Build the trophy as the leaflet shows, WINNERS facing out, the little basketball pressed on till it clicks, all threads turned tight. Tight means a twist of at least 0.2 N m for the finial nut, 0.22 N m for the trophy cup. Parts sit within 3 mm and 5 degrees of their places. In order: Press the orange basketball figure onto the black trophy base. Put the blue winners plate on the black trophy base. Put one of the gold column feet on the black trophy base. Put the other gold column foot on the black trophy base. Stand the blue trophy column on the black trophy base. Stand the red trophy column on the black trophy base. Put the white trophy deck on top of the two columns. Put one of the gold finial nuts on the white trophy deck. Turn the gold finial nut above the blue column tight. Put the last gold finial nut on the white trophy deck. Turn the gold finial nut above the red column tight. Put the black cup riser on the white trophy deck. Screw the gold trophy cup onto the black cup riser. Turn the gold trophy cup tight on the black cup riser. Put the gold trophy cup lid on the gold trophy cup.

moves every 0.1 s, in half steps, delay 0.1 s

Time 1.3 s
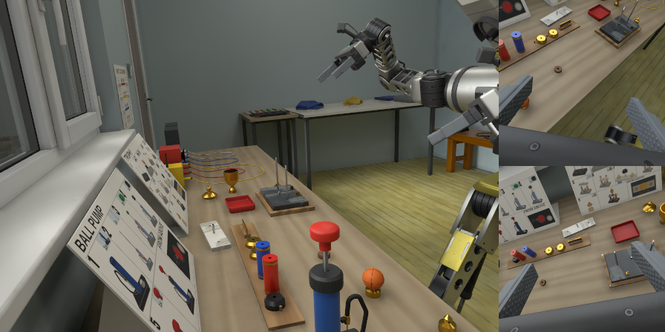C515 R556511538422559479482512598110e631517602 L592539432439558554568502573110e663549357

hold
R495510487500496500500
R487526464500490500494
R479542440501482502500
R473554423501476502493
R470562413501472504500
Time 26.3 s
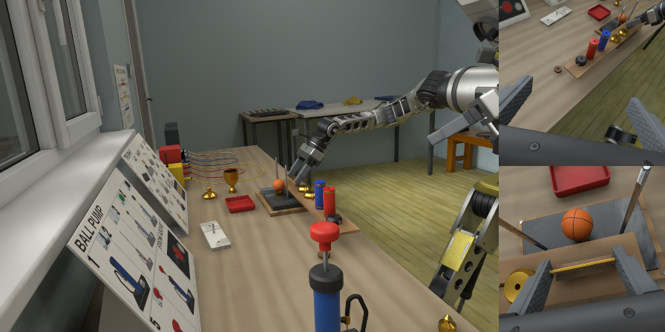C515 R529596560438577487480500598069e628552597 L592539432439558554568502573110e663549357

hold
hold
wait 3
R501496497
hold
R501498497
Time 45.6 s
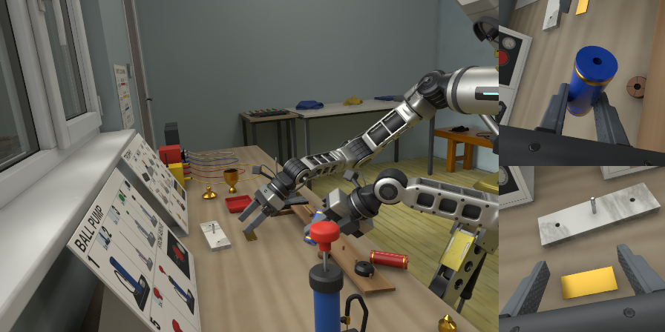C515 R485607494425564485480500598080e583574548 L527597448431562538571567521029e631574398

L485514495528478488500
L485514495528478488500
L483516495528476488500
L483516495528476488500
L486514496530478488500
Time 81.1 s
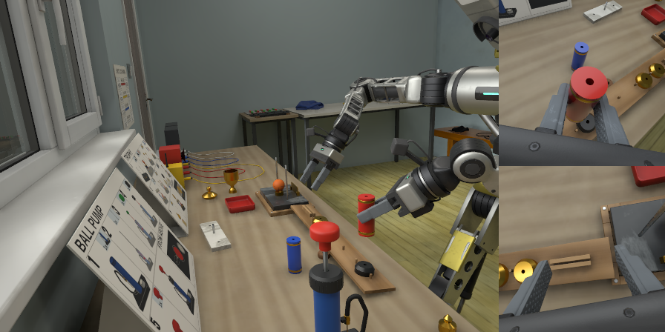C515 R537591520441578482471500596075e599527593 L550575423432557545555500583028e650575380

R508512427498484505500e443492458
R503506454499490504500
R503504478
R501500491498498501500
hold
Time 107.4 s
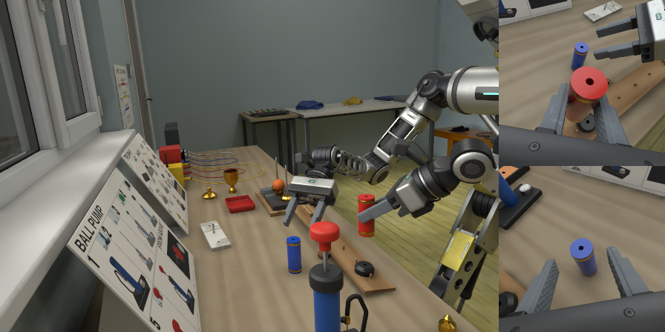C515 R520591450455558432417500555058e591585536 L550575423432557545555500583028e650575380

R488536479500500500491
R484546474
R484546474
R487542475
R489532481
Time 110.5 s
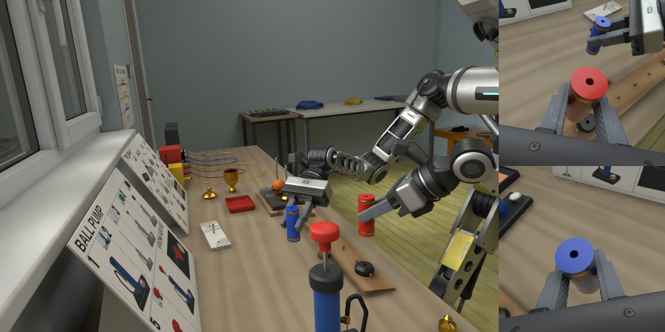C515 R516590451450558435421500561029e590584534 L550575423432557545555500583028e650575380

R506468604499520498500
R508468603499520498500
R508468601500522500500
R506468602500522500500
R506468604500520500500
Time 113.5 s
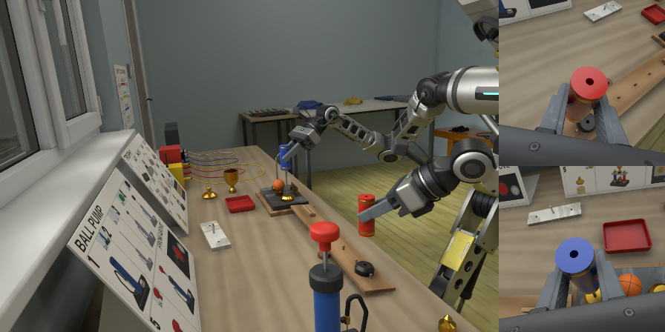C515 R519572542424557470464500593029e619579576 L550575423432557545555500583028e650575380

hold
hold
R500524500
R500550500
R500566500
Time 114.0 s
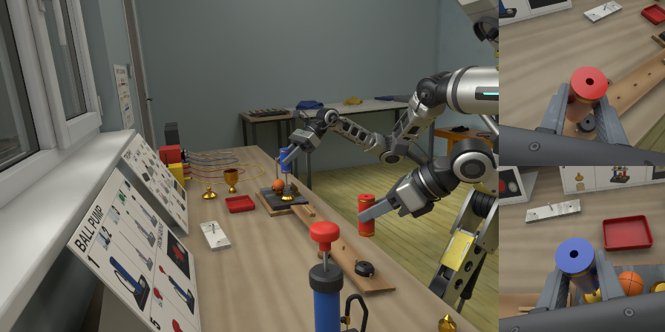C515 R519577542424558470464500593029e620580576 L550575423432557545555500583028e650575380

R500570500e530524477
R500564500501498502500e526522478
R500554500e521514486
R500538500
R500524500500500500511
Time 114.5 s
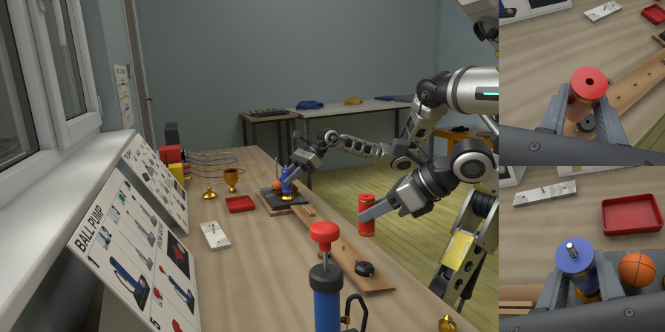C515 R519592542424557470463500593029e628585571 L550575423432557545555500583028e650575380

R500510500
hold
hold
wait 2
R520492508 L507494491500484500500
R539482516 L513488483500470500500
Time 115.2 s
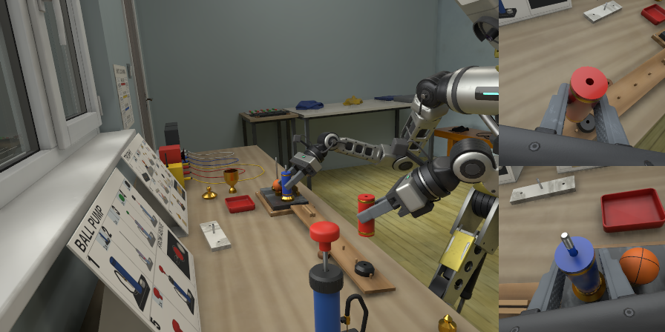C515 R519595542424557470463500593040e629586570 L550575423432557545555500583028e650575380

R550466521 L518484479500466500500
R546448516500502500500 L518484479500464500500
R530428494 L520484478500464500500
R513416470499502503500 L520484478500464500500
R503412454499502503500 L517484477500464500500
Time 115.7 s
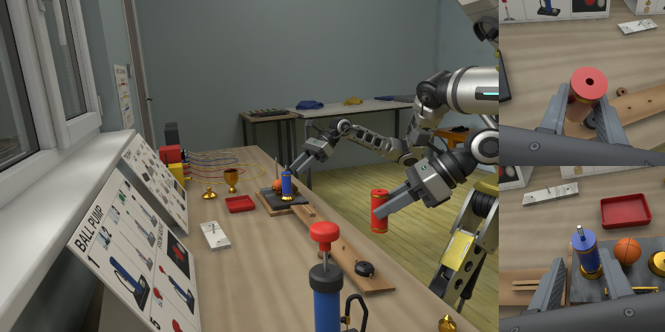C515 R530584545423557471464500593040e636584574 L555571418421557522527500596028e654578380

R505414447499502503500 L519484476500464500500
R506414445499502503500 L522484478500464500500
R506416445499502503500 L522484478500464500500
R504416446499502503500 L521484480499464498500e481478483
R504416446499502503500 L521482480500464500500e478436442
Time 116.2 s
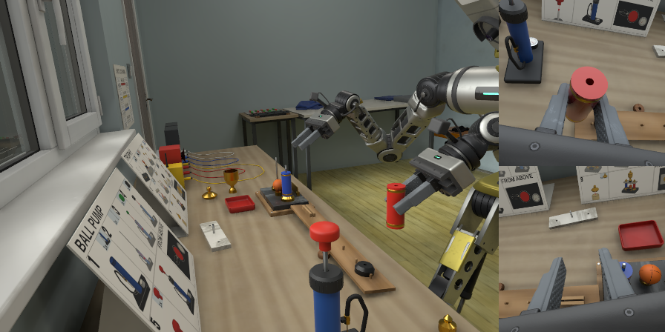C515 R531561531421555472466500594040e619579577 L560567411418557495494500600028e653580384

R506418449 L523484475500464500500e478414429
R506426458498502501500 L525484474500464500500e475418447
R503448471 L524484477500462500500e470432468
R500468483 L524484477500462500500e468446486
R501484491 L524484479502464499500e469460496
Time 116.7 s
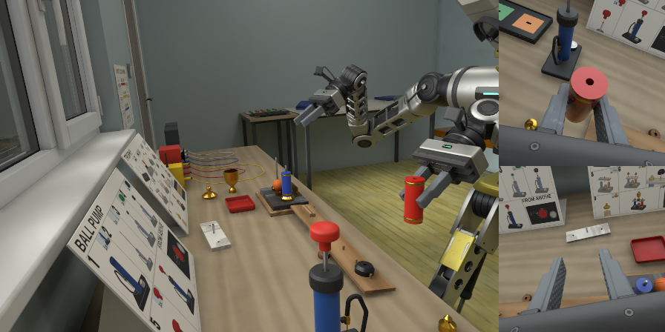C515 R532540519420553473469500595040e598564578 L567562405426557464457500590028e646562371

R501492496 L524484479502466499500e469468502
R499496498501500502500 L521486482499470498500e472472504
R500498500 L516488492499476498500e472444493
L516490492500476500500e474388475
L519490483500474500500e481366475
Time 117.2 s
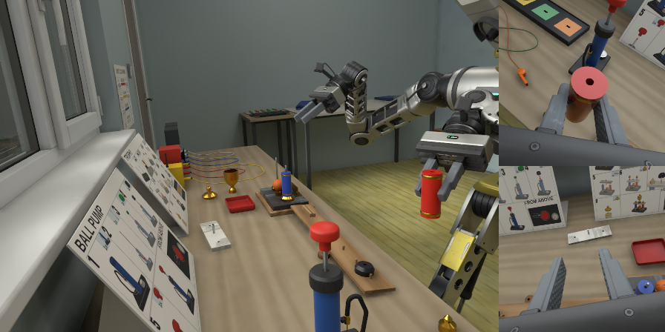C515 R532538518419553473469500595040e595562578 L573558401438557446434500575028e638551369

L522488478502472499500e486380490
L514490487502480499500e489420500
L507496495e494462502
L502500499e498488501
hold
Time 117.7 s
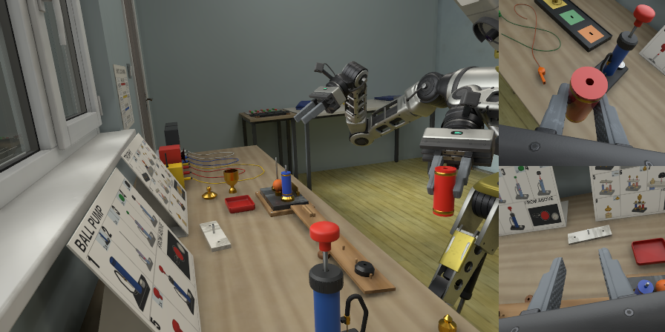C515 R532539518419553473469500595040e595562578 L576556397448557436422500563028e635526367

L500500500500500500500
hold
hold
B500500497
B500500491
B500500484
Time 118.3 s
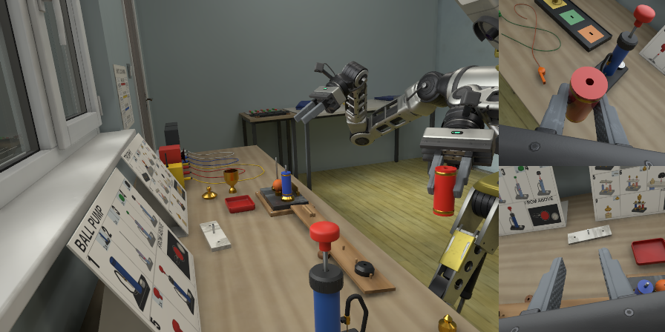C515 R532539518419553474469500595040e596562579 L576556397448557436422500563028e635525367

B500500477
R501500502 L499500503 B500500470
B500500464
B500500458
B500500452
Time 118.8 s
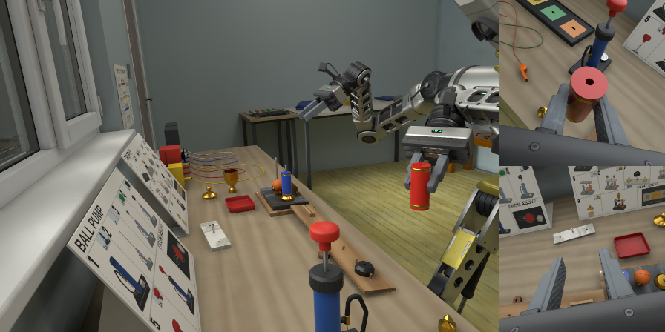C515 R536538531417553481478500598040e605562585 L568556407443557441429500570028e624525371

R501500502 B500500446
B500500440
B500500436
L499498503 B500500432
B500500428
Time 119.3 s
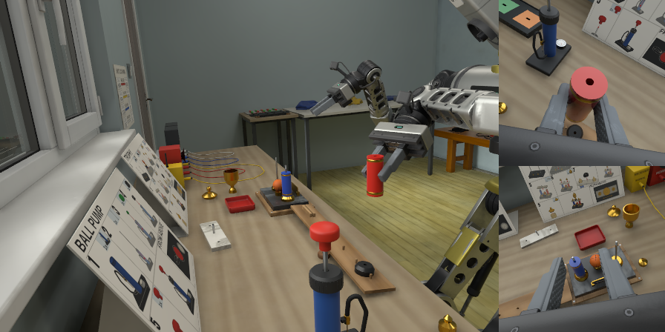C515 R550538558415553499499500600040e629562596 L555556429432557455445500583028e602525383

B500500424
B500500421
R501500502 B500500419
B500500417
B500500416
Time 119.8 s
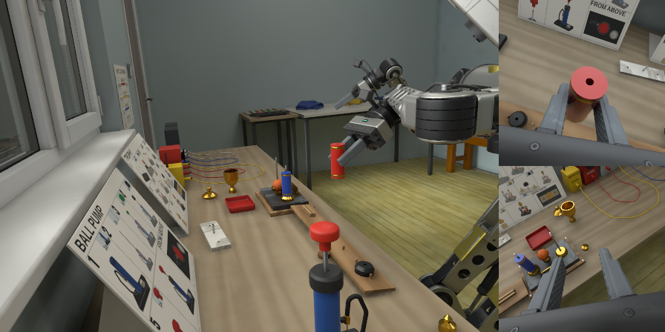C515 R577538589418553523527500596040e663562603 L545556465422557476471500596028e576525406

B500500415
B500500415
B500500416
B500500417
B500500418
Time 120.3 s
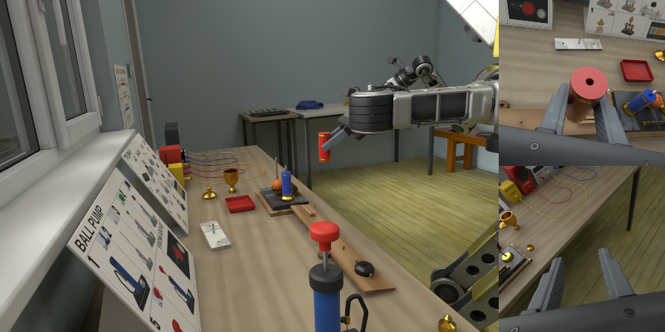C515 R615539613430553548556500583040e702562599 L546556505418557502503500600028e557525440

B500500421
B500500424
B500500427
B500500430
B500500435
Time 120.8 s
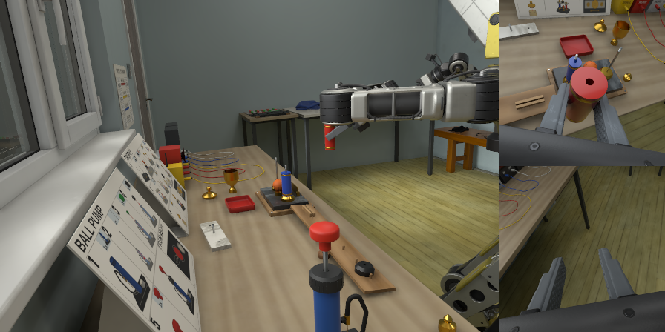C515 R652539623445553565576500565040e734562585 L556556537421557524529500596028e550525474

B500500440
R497500499 L499500498 B500500445
B500500450
B500500456
B500500463
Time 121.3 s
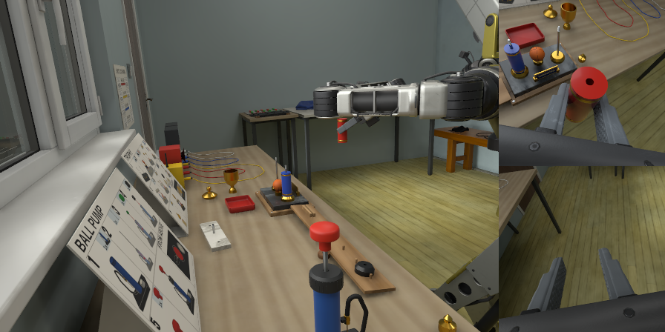C515 R687539623463553576590500544040e755562568 L573556563430557542552500586028e551525501

B500500469
R498500501 B500500475
B500500482
R498500501 L497500499 B500500490
B501500496
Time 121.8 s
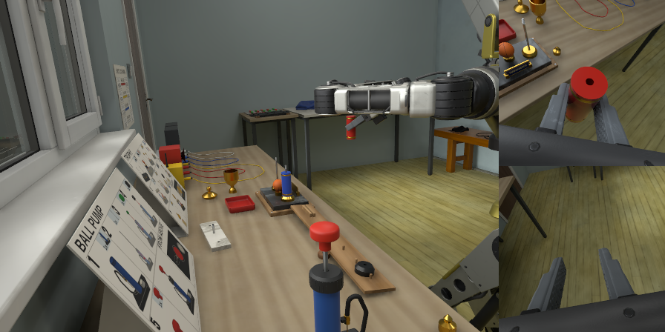C515 R702539620471553580594500534040e764562558 L583556573435557550561500579028e554525514

B507500499
B517500500
B530500500
B541500500
B550500500
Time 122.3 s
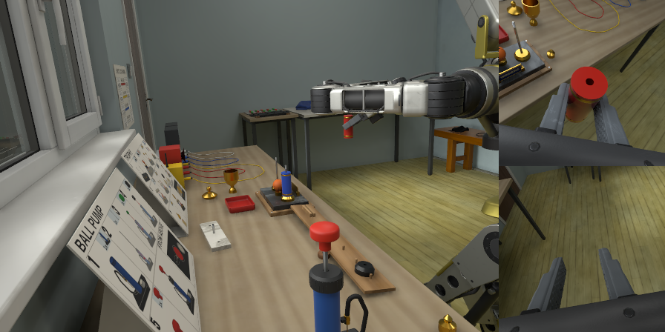C515 R700538626472553580594500533040e762562564 L580556579435557551562500579028e551525520

B557500500
B562500500
B565500500
B566500500
B564500500
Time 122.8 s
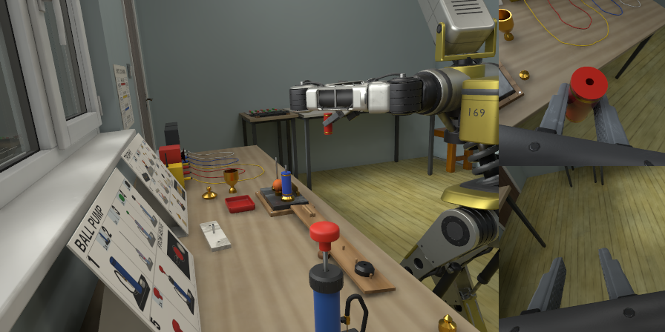C515 R689539651472553580594500533040e749562592 L569556605435557550561500579028e538525548

B560500500
B555500500
B547500500
B538500500
B527500500
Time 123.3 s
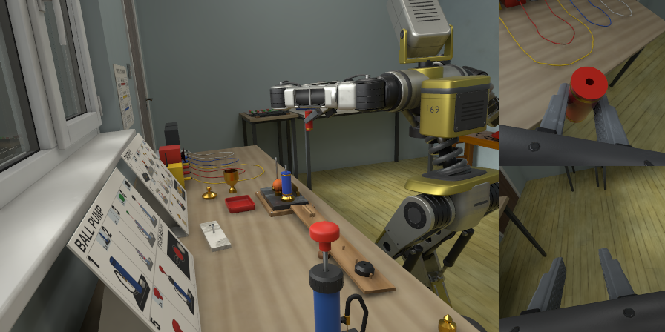C515 R674539683472553580594500533040e736562621 L554556637435557550561500579028e525525577

B516500500
B505500502
B500500509
B499500521
R498500501 B500500535
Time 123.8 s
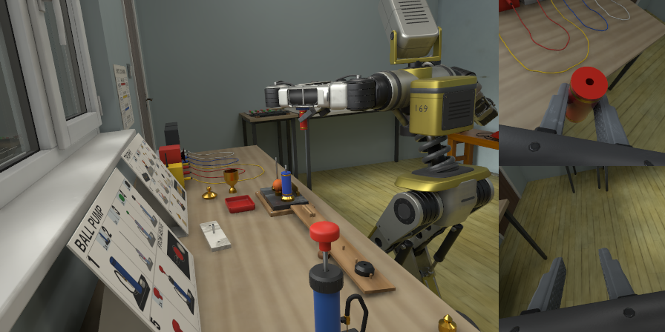C515 R670539690471553580594500534040e732562629 L550556643435557550561500580028e521525583

L497502499 B500500546
R498500501 B500500556
R498500501 L499500498500498500500 B501500564
B501500570
B500500574
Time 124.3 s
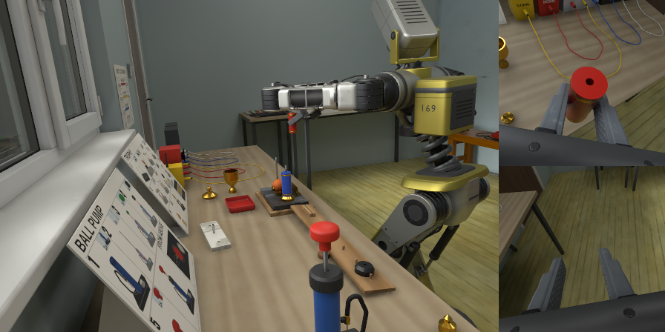C515 R647539693459553574587500548040e716562645 L537556627428557539548500588028e518525561

R499500498 L499500498 B500500577
R499500498500498500500 B500500577
B500500574
B500500569
B500500562
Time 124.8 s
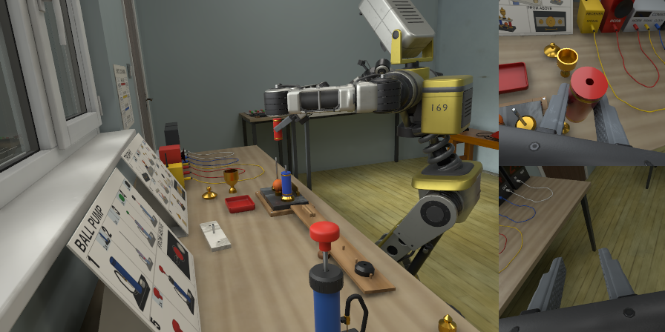C515 R603539690438553558568500573040e687562663 L518556593419557514518500598028e520525527

B500500554
L501498502 B500500544
R503498501 B500500532
B500500520
R503500501 L501500502
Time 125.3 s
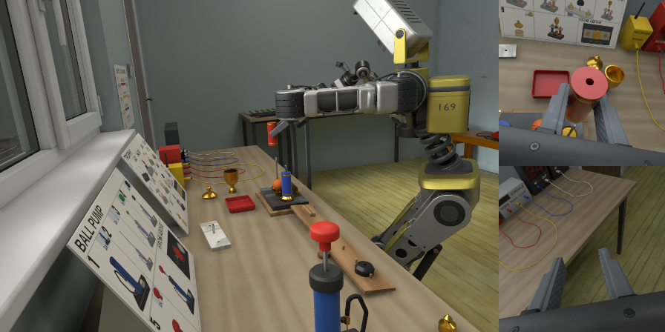C515 R578538681428553545553500585040e665562670 L513556570418557499499500600028e526525506

R503500501500502500500
L501500502
hold
hold
L499520498e499498496
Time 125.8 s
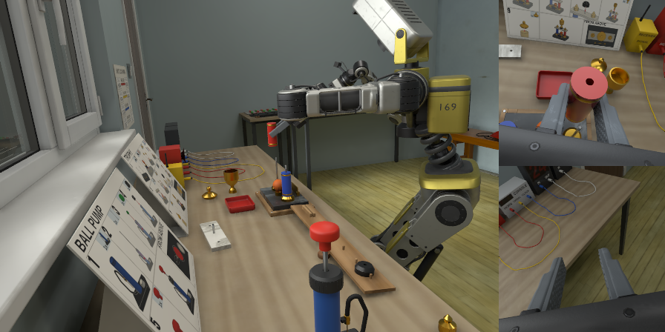C515 R577538680428553545553500585040e664562671 L512556569418557498497500600028e527525505

L496538495500502500500e501496491
L496538495e499496492
L499528496e500496494
L499518498e500490500
L499510498e500488500
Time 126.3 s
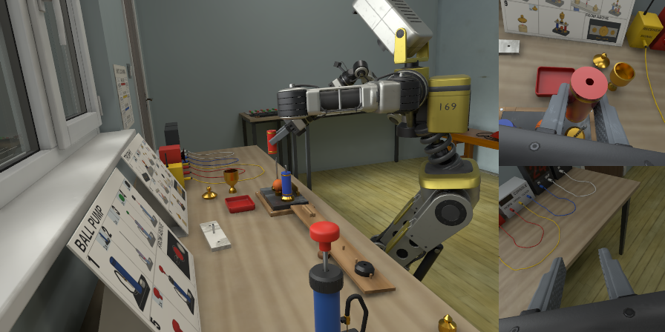C515 R577538680428553545553500585040e664561671 L512563568418557499498500600028e527524504

hold
L500500500499502498500
L500500500
hold
L501500502
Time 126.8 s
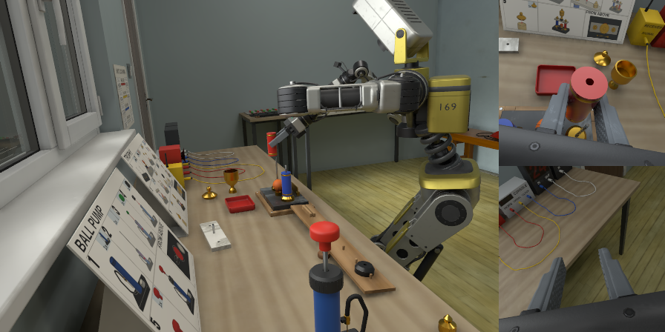C515 R577538680428553545553500585040e664562671 L512565568418558499499500600028e527523503

L508504518e500488525
Re500500500 L517508530e499482545
L516512526e501486538
L509518514e500494523
L504524505e501496515
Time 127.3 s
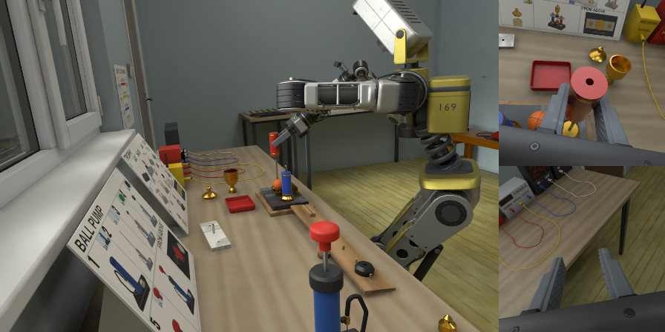C515 R577538680428553545553500585040e664561671 L514566572418558499499501600028e527520510

L501520502e501494510
L500520500e503496509
L500518500e500496506
L500512500e499498504
Le501496502
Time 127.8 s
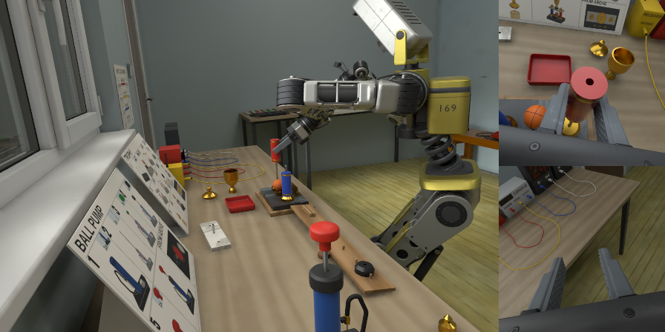C515 R577539680428553545553500585040e664562671 L515572573418558499499501600028e527519512

hold
hold
hold
hold
L500524500e503496514
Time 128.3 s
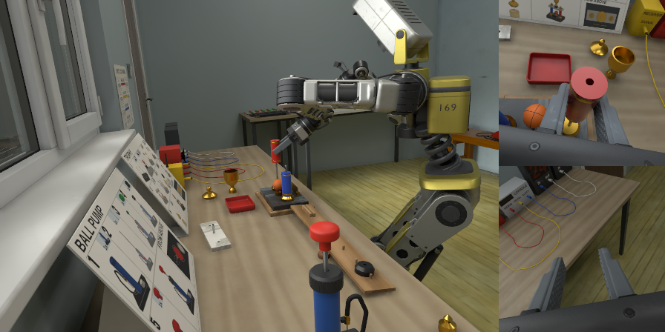C515 R577538680428553545553500585040e664562671 L515573573418558499499500600028e527519513

L500550500e500502519
L500566500e501526521
L502572499e500540517
L500566500502500499500e499538515
L500552500
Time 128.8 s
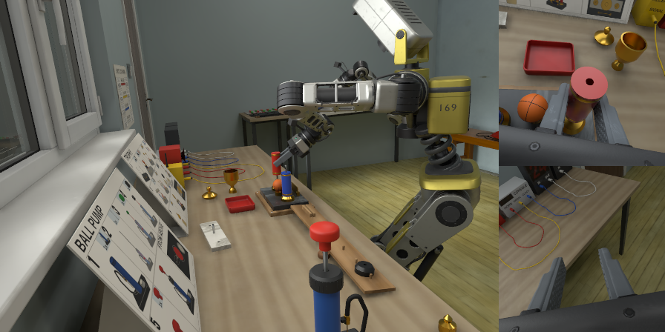C515 R577539680428553545553500585040e664562671 L515586573418558499499501600028e527523517

L502538499500500500500
L500524500500500500511
hold
L500502500
hold
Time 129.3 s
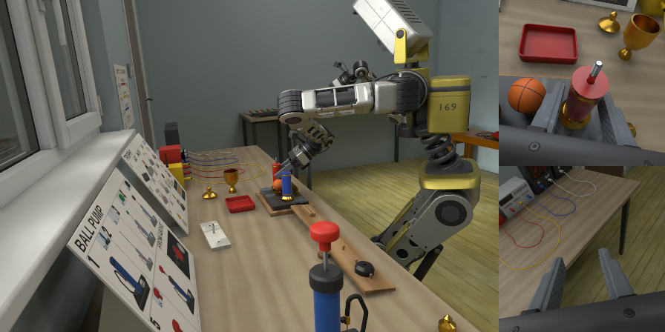C515 R577538680428553545553500585040e664562671 L515595573418558499499500600039e528529518

hold
L500500500
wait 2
L519482500
L538462499
L547446494497502499500e503454516
L545438482494504494505e506426511
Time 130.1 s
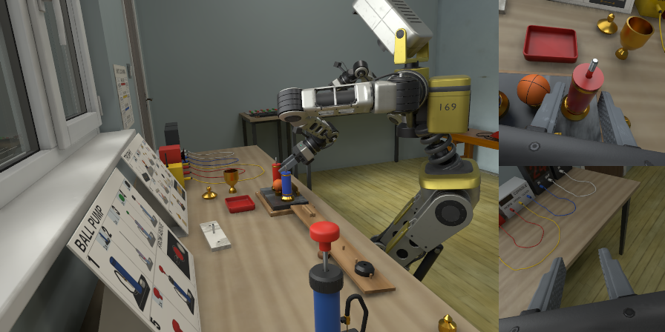C515 R577538680428553545553500585040e664562671 L519591573418558499499500600039e528527519

L535432460487510488500e501420466
L519432440483516481503e501426419
L503442429479520478500
L491452427479520478504
L476466426479522478500
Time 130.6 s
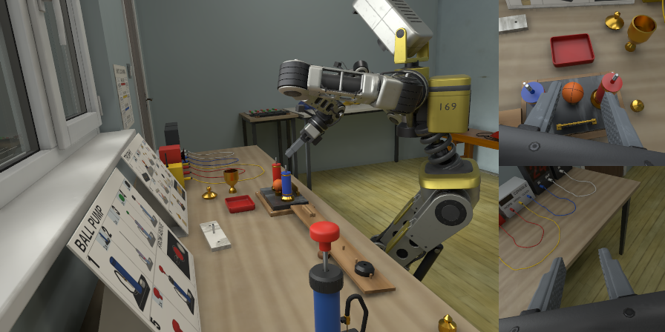C515 R577539680428553545553500585040e664562671 L525572559428569501513513598052e529508506

L463478424481522477503
L450492424482524479500
L442500425484526478504
L438502424484526478500
L439502422484524478503e553522422
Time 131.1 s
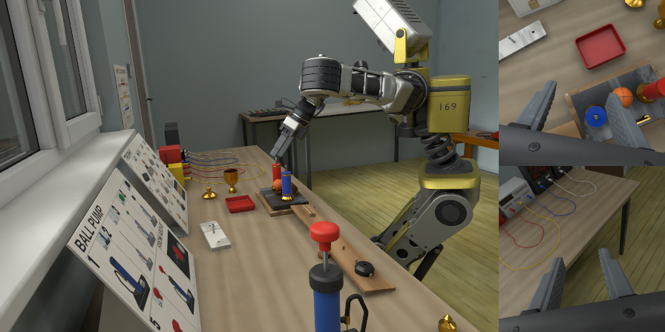C515 R577538680428553545552500585040e664562671 L513569539444583503538523589058e540508470

L440504424485526480500
L438506426485526480504
L439514428484526478500
L438522433486528479503
L437532440488528479500
